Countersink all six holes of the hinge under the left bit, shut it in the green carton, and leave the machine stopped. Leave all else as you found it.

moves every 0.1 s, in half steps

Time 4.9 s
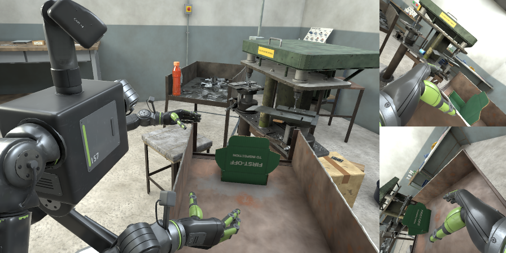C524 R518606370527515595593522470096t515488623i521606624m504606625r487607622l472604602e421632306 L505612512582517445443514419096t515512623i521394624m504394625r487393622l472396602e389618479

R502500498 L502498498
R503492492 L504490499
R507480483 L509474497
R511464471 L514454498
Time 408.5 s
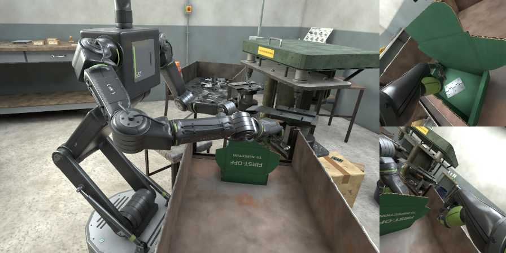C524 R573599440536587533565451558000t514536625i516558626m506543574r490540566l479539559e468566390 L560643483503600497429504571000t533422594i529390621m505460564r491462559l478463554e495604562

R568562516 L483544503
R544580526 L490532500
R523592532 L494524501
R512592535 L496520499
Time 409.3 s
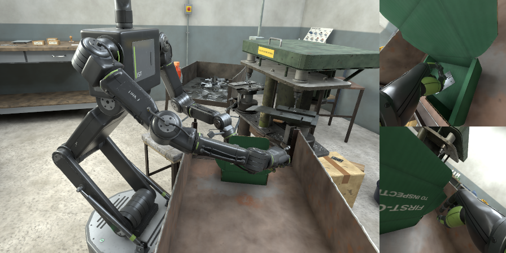C524 R586630451537587534564450559000t514536625i516558626m506543574r490540566l479539559e484578421 L557656483503600497429505571000t533422594i529390621m505460564r491462559l478463554e491606561

R499502516 L496518497
R497500506500500500500 L496516497
R498498500
L498504502500500500500
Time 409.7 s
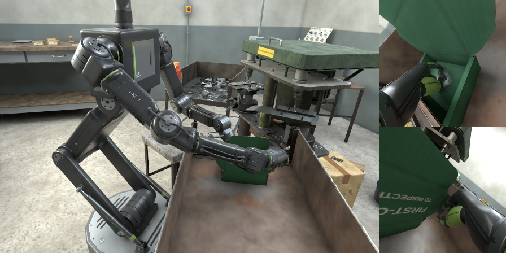C524 R586631454537587534564450559000t514536625i516558626m506543574r490540566l479539559e484579422 L557659482504600496429505570000t533422594i528390621m505460564r491462559l478463554e490606560

hold
hold
L500508502
L499510504
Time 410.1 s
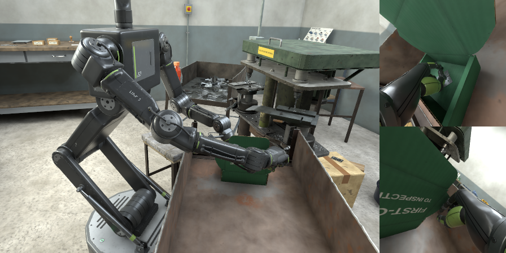C524 R586631454537587534564450559000t514536625i516558626m506543574r490540566l479539559e484578422 L557659482504600495429507570000t533422594i529390621m505460564r491462559l478463554e490606560

L497510504
L497510504
Li499502501
Ll501500500
R500498502 Li499503501
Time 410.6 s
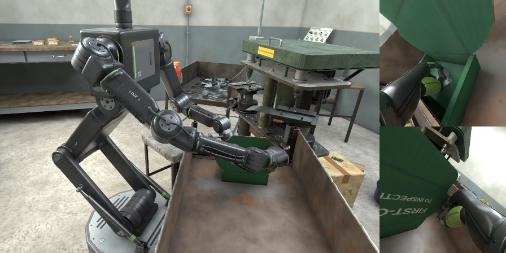C524 R586631453537587534564450559000t514536625i516558626m506543574r490540566l479539559e485578423 L558660482505600494429508570000t533422594i529389621m505460564r491462559l478463554e490606560

R500498510
R501498518
R502498525e505498505
R503500527
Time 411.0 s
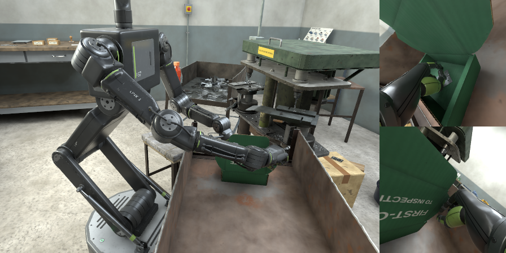C524 R587631457537587534564450559000t514536625i516557626m506543574r490540566l479539559e485578423 L558660482505600494429508570000t533422594i529389621m505460564r491462559l479463554e490606560

R503500527i500501499
R501500529 Li499503502
R499502528 Li499504502
R495502530
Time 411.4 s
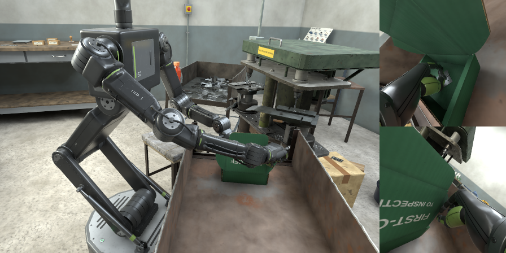C524 R588632461537587534564450559000t514536625i516555624m506543574r490540566l479539559e486578426 L558660482505600494429508570000t533422594i528390621m505460564r491462559l479463554e490606560

R493504529i499504501
R489504529i499504502 Li501503501
R487502526i499504502
R486500520t502500499 Li502503501
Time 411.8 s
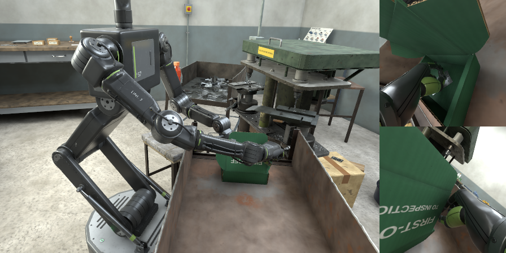C524 R587633467537587533564450559000t512536625i516558626m506543574r490540566l479539559e484580426 L558659483505600494429508570000t533422594i527391622m505460564r491462559l479463554e490606561

R492498499
R501494474t505500500 Li503500500
R506490456t505499500
R507490446t502499501
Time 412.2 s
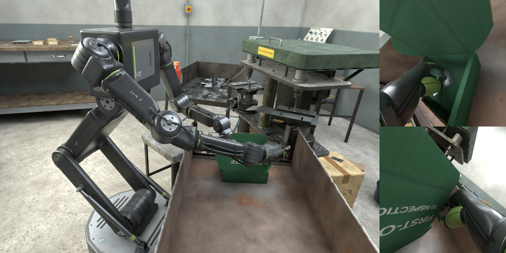C524 R587632463537587534564450559000t516536624i515560626m506543574r490540566l479539559e484580425 L558659483505600494429508570000t533422594i528392622m505460564r491462559l479463554e490606561

R498490439i500499499 Li502500500
R483490434t499500500i501498499 Li502501500
R454494435e450516424
R430494447500502498500i500499500e423524407
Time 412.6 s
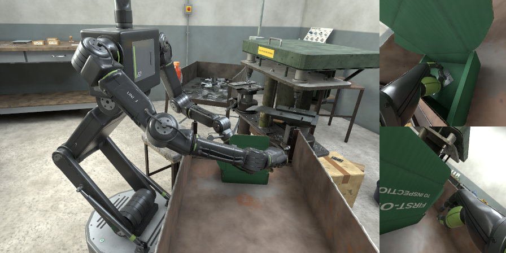C524 R583630449537587534564450559000t516536624i516558625m506543574r490540566l479539559e480580415 L558660483505600494429508570000t533422594i530389621m505460564r491462559l479463554e490606560

R409496472502504498500e404526408
R399496499502504498500 Li501503502
R394496514502504498500
R393496518502504498500 Li501504502
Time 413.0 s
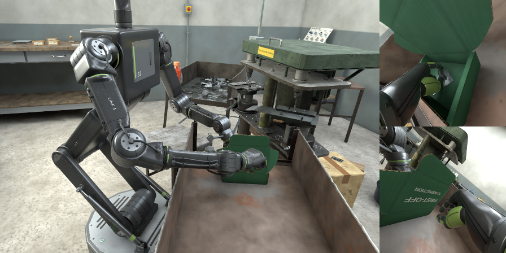C524 R562630447539586533565449556000t516536624i516558625m506543574r490540566l479539559e458584397 L558660483505600494429508570000t533422594i529389621m505460564r491462559l479463554e490606560

R396496516502504498500e419486443 Li501503501
R396496516502504498500e426476447
R402496515502504498500e437472455
R414498516e454466462 Li500504501
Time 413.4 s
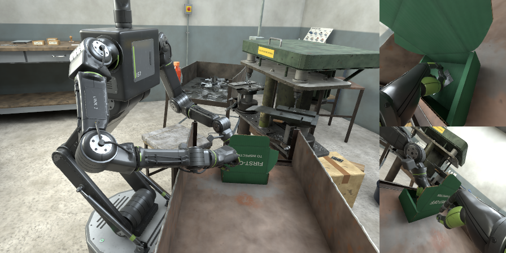C524 R540630450541585532567447553000t516536624i516558625m506543574r490540566l479539559e442579386 L558660483505600494429508570000t533422594i529389621m505460564r491462559l479463554e490606560

R449498511e478476476
R485498505502500500500e493492493
Re498500500
R502498502500500500500
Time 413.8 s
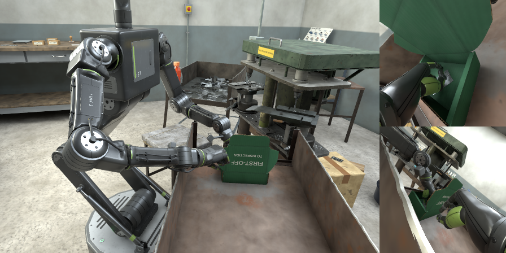C524 R533630451542585533567447552000t516536624i516558625m506543574r490540566l479539559e439576383 L558660483505600494429508570000t533422594i529389621m505460564r491462559l479463554e490606560

Li501505502
R500498500
R499498504
R493500519
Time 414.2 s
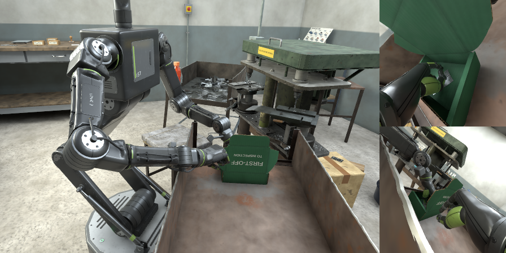C524 R533630452542585533567447552000t516536624i516558625m506543574r490540566l479539559e440575382 L558660482505600494429508570000t533422594i529390621m505460564r491462559l479463554e490606560

R487500528
R484502532
R490504537
R495504538
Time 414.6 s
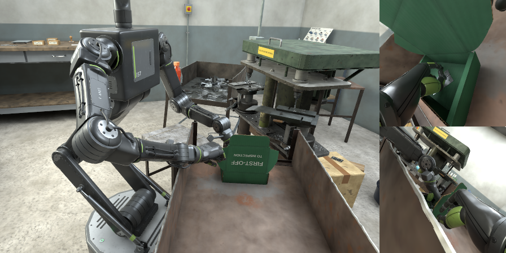C524 R530631458542585533567447552000t516536624i516558625m506543574r490540566l479539559e449568381 L558660483505600494429508570000t533422594i529390621m505460564r491462559l479463554e490606560

R500502535 Li500505502
R501500531
R500500533
R502500533
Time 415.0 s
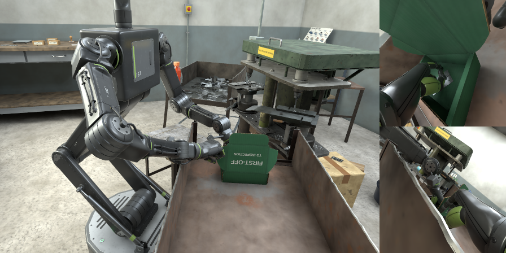C524 R531631465542585532567447552000t516536624i516556625m506543574r490540566l479539559e455567383 L558659482505600494429508570000t533422594i529390621m505460564r491462559l479463554e490606560

R504500533 Li501505502
R507502532i500503501
R509504530
R511506528i499505501
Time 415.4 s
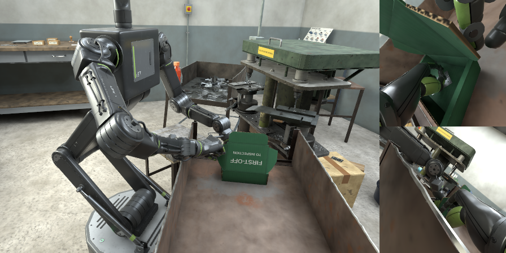C524 R532632471542585532567447552000t516536624i516555625m506543574r490540566l479539559e461568386 L558659483505600494429508570000t533422594i528392622m505460564r491462559l479463554e490606560

R516506525 Li501503501
R515504519i499506501
R503500496i499506502 Li502503501
R490494474i499506502
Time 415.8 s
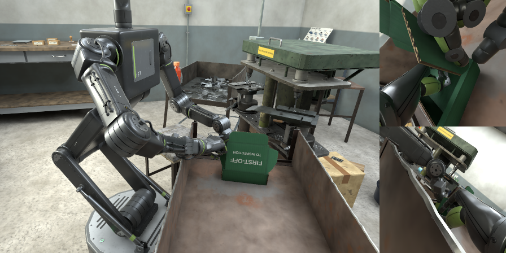C524 R534633474542585533567447552000t515536624i516557625m506543574r490540566l479539559e463569388 L558659483505600494429508570000t533422594i528391622m505460564r491462559l479463554e490606560

R481490458 Li502502501
R480488452
R483480448502500498500
R489470447503500496500i500498499
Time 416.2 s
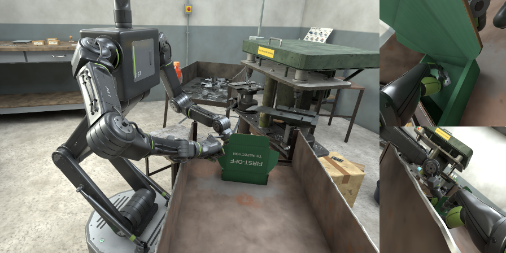C524 R530630464542584533567446552001t515536624i515561626m506543574r490540566l479539559e454566382 L558659483505600494429508570000t533422594i528391622m505460564r491462559l479463554e490606560

R494460442505500495500i500497499e438490471 Li502502500
R496452440505500493500
R498456443505500493500e439494479
R498462453i500499500e469474480
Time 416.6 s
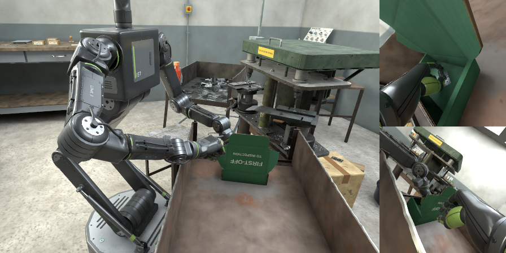C524 R529620451546581536564441550000t515536624i516558626m506543574r490540566l479539559e440565377 L558660483505600494429508570000t533422594i529390621m505460564r491462559l479463554e490606560

R499466461503500496500 Li502503501
R500470467505500497500
R499478473505500497500
R500486486
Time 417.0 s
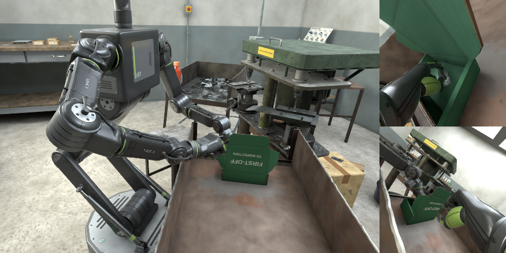C524 R529614444549579538562439548000t515536624i516557626m506543574r490540566l479539559e439555373 L558660483505600494429508570000t533422594i529390621m505460564r491462559l479463554e490606560

hold
Li502504502
R500500502
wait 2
R502500500
R502502500
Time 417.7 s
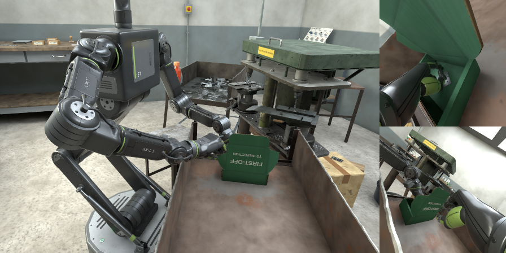C524 R529614443549579538562438548000t515536624i516557626m506543574r490540566l479539559e439555373 L558659483505600494429508570000t533422594i529390621m505460564r491462559l479463554e490606560

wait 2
Li501504501
hold
L495500503
L495480505
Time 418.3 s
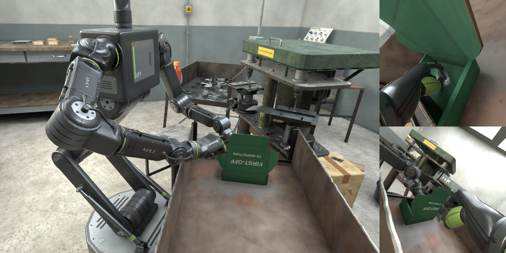C524 R529614443549579538562438548000t515536624i516557626m506543574r490540566l479539559e439555373 L558659483505600495429507570000t533422594i529390621m505460564r491462559l479463554e490606561

L495458505504502503500
L499438508i500499500
L499430508i499497499
L500428510
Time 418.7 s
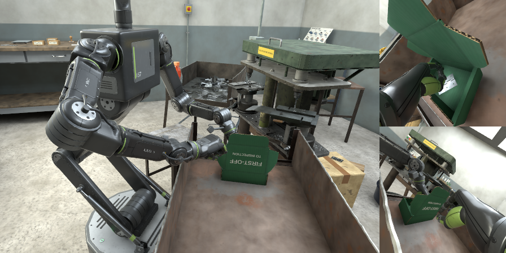C524 R529614443549579538562438548000t515536624i516557626m506543574r490540566l479539559e439555373 L557648484504600496430506571000t533422594i530392622m505460564r491462559l479463554e492605563

L501428516500504500500
L505426527502512502500
L510420538504518503500
L512412547504524503500
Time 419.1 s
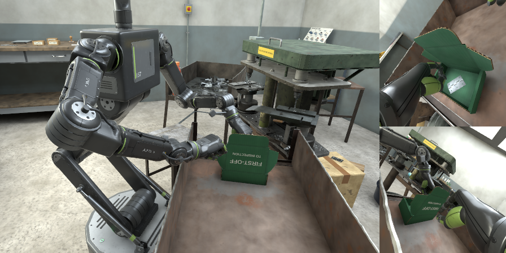C524 R529614443549579538562438548000t515536624i516557626m506543574r490540566l479539559e439555373 L558632489503600497435504576000t533422594i529391621m505460564r491462559l479463554e498601569

L513410551504526503500
L515406553504526503500
L512412549503524505500
L511420544503522505500
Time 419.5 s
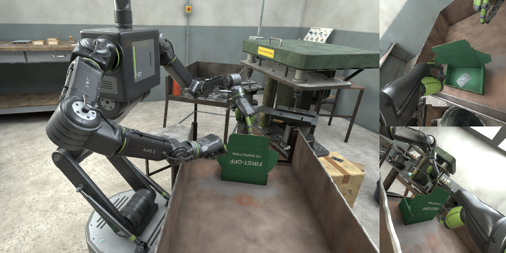C524 R529614443549579538562438548000t515536624i516557626m506543574r490540566l479539559e439555373 L561613500501600499451502587000t533422594i529391621m505460564r491462559l479463554e508591578

L510434536502518502500
L507452528502514502500
L503470517502508502500
L501486506500504500500
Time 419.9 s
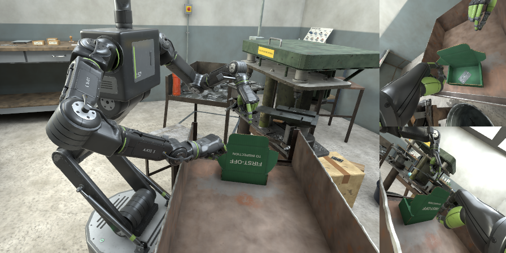C524 R529614443549579538562438548000t515536624i516557626m506543574r490540566l479539559e439555373 L563602506500600500461500592000t533422594i529391621m505460564r491462559l479463554e513585581

L500496502
hold
hold
Lt501499500i500497499m500500501
Lt509494497i499490495m500503514r500502504l500500501
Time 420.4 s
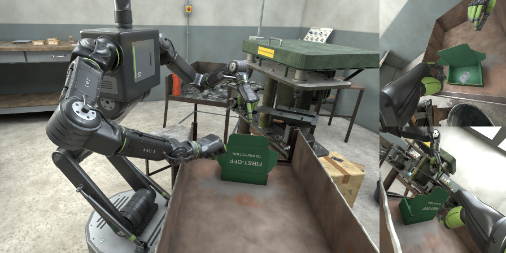C524 R529614443549579538562438548000t515536624i516557626m506543574r490540566l479539559e439555373 L563602506500600500461500592000t534422594i529389621m505460565r491462559l479463554e513585582

Lt518487494i499477486m499480551r499497535l499501517
Lt520481487i498474482m499424558r495457561l493482543
Lt515480481i498481486m499388523r492399539l483437543
Li498491492m500410492r493401508l482420517
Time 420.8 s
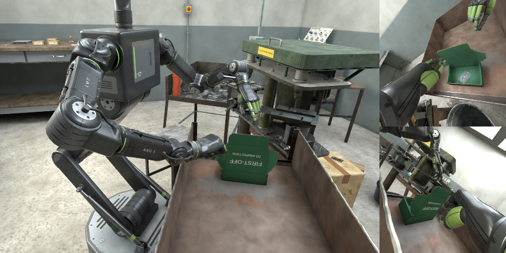C524 R529614443549579538562438548000t515536624i516557626m506543574r490540566l479539559e439555373 L563602506500600500461500592019t558401580i527362603m504373622r484396621l467427605e513585582

Lt499492491i500494494m500459480r497439483l486433488
Li500496495m500490491l496469483
Li500497496m500493492r500491492l500490491
R499494504496498499500t499488501i499512500 L500500502504502501500m500494494r500493493l501497497
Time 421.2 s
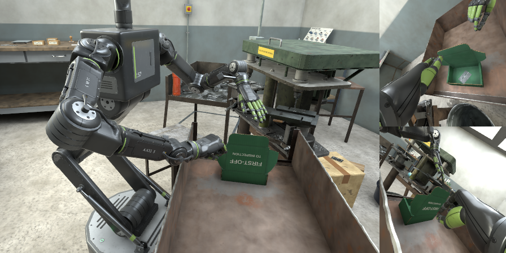C524 R529614443549579538562439548000t515536624i516558626m506543574r490540566l479539559e439555373 L563602506500600500462500592028t555396574i526357598m504349604r483358601l460378587e513585582

R502490511490496496500t499480501i499520500 L501502506508504501500t500501501l500498497
R505484517485494495500t500482500 L503504509512508502500t501500500l500498497
R504482523483492495500 L502506511514510502500
R504480525481490495500 L502506511516510503500
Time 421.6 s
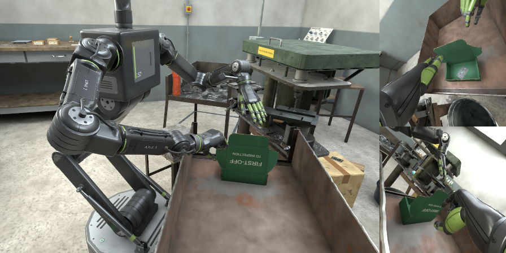C524 R530611447549581531558443558028t515517624i515577626m506543574r490540566l479539559e438558373 L564603508499600509467491594030t556396575i526357597m504346602r483355598l461379588e516583581

R503476529477488492500 L504510513520514503500t499500500
R507472530471488491500 L505512515526518504500
R511468532467488490500 L505514517528518505500
R512468535465486490500 L505514517528518505500
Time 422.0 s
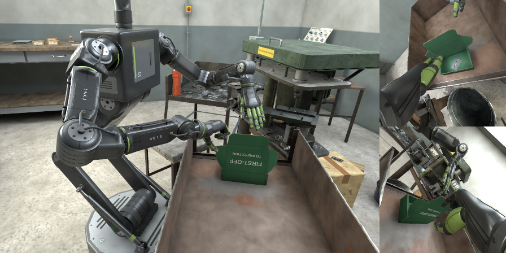C524 R532606453552584518548454575029t515516624i515577626m506543574r490540566l479539559e437569378 L565606512498596528480472594030t555396575i526357597m504346602r483355598l461379588e521580577

R510468536467486490500 L505514515530520505500
R510466538468486488500 L506514513530520505500
R508468538468486488500 L502516511527520507500
R508468538467484490500 L501518506528520505500
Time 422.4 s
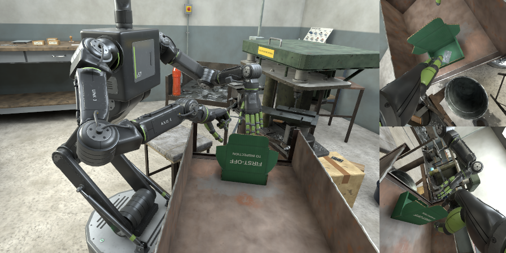C524 R535600459557582504538469587029t515516624i515577626m506543574r490540566l479539559e447571381 L566609515499589545494455589030t555396575i526357597m504346602r483355598l461379588e525576572

R508468538465484490500 L502532498524516504500
R508470536465486490500 L502554486514510502500
R508472536467486490500 L501572470
R508472536467486490500 L499580457
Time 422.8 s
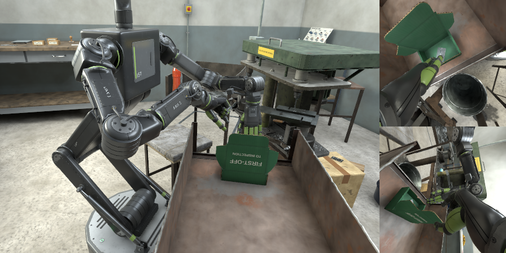C524 R537594467563577490526491596029t515516624i515577626m506543574r490540566l479539559e460568386 L567620512501583556503444583030t555396575i526357597m504346602r483355598l461379588e526577565

R507480532467486490500 L498580451
R503492527470486487500 L496578451
R501510518477490480500 L497568457500502498500
R498528510487494471500 L498552465
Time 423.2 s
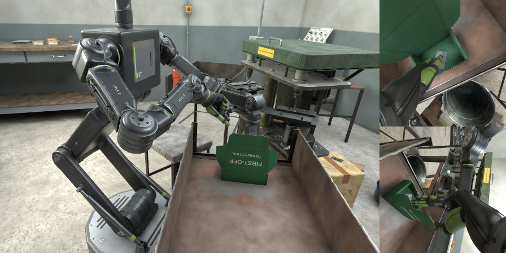C524 R539593472574564480517511598029t515516624i515577626m506543574r490540566l479539559e469567391 L567639501501583556503444583030t555396575i526357597m504346602r483355598l461379588e524582554

R495538505494496466500 L498536475
R494542501496496467500 L496526487
R494538499497496473500 L497520495
R496528497497498481500 L498518498
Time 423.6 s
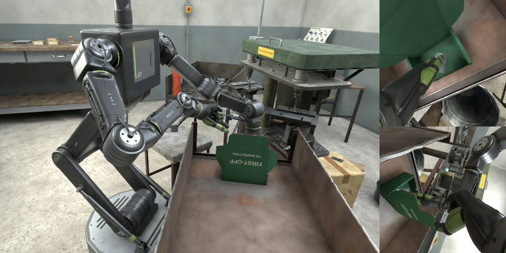C524 R539601472586546480517510598029t515516624i515577626m506543574r490540566l479539559e459578392 L566645498502583556503444583030t555396575i526357597m504346602r483355598l461379588e523584550

R496516499498500489500 L500518500
R498506502499500496500 L500518502
L500512502m500500499
hold
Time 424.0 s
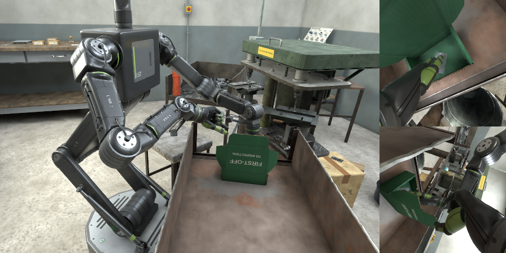C524 R539602472588543480517511598029t515516624i515577626m506543574r490540566l479539559e457580393 L567647498502584554503446584030t555396575i526357597m505347602r483355598l461379587e523584549

Lm499500500
R500498498 Lm499501501
L496506501m498501501
Lm498500500
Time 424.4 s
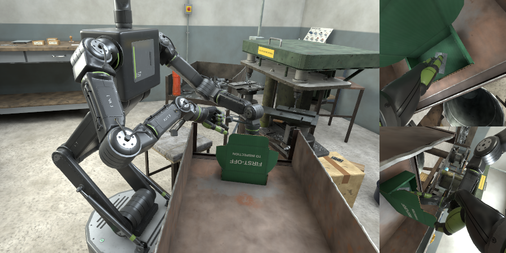C524 R539602472588544480517511598029t515516624i515577626m506543574r490540566l479539559e457580393 L567647498502585553503447585030t555396575i526357597m505347602r483355598l461379587e523584550

L495510503m498501501
L497510504m498501502
Lm497501501
hold
Lm497500500
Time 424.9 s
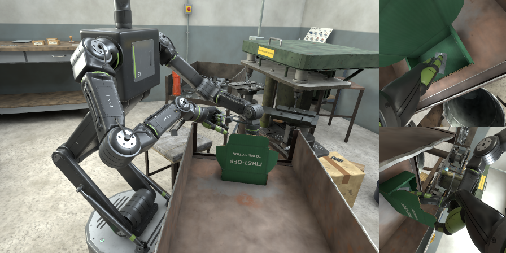C524 R539602472588544480517511598029t515516624i515577626m506543574r490540566l479539559e457580393 L567648498503585553503447585030t555396575i526357597m506347602r483355598l461378587e522585550

Lm496500501
R507504497 Lm496501501
R519510493 Lm496500500
R530512489 Lm496500500
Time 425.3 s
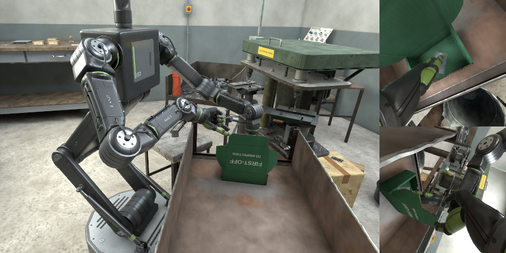C524 R541603471588544480517511598029t515516624i515577626m506543574r490540566l479539559e457580393 L567648498503585552503447585030t555396575i526357597m505347602r483355598l461378587e522585550

R534514490
R534516490502500498500
R533516487t500502500i500498500
R531514487t500506500i500494500 Lm495499499
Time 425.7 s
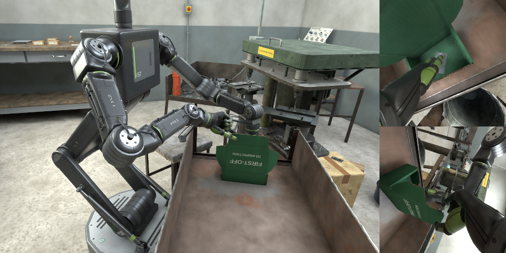C524 R548607469588543480517510598029t515517624i515577626m506543574r490540566l479539559e459580393 L567648498503585552503447585030t555396575i526357597m505347602r483355598l460378587e522585550

R530512489
R519508493t500505500i500494500 Lm496500500
R509504497t500504500i500494500 Lm497502502l499498498
Rt500504500i500494500 Lm497503503l500499499
